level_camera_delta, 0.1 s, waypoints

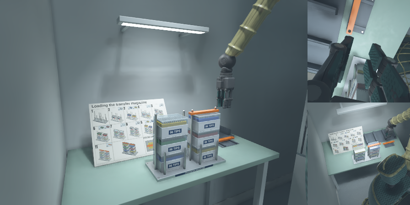R 388 180 909, 1 100 0, 41 0 -91, 29. Base. Camera 423, 0 18 98, 100 0 0

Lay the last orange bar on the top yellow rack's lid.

R549572548501500500500 B500500500
